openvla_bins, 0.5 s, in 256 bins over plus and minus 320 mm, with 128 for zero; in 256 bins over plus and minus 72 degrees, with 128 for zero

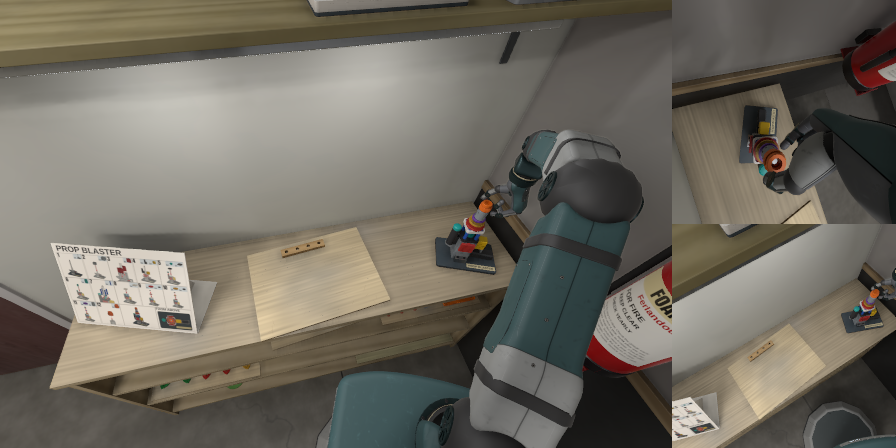R 459 -56 868, -40 15 90, 53 84 9, 26, tips 15 19 124, 15 75 126, 6 43 74. Base. Head 11 51. Camera 927, 0 -63 -78

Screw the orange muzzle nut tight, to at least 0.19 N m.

129 125 130 128 69 55 69 128 128 128 128 128 128 128 128 128 128 128 128 128 128
